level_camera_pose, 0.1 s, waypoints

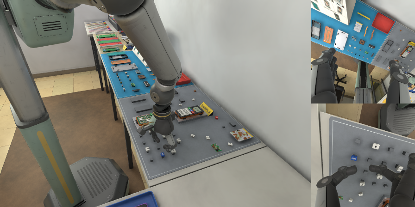R 24 521 486, 1 100 0, -64 1 77, 25, tips 0 -23 129, 23 103 129, 0 20 131, -23 98 133. L -59 127 1157, 0 100 0, 65 0 -76, 126, tips 0 76 145, 23 -74 147, 0 -74 147, -23 -74 147. Base. Camera 557, 0 56 83, 100 0 0
R506630372501600500436501577025t500500500i500500500m500500500r500500500 L485532539500600500565500424126t500500500i500500500m500500500r500500500 B500500500

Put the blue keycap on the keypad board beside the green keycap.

R507632365501600500467500594025r500504496 L485532540500600500565500424126
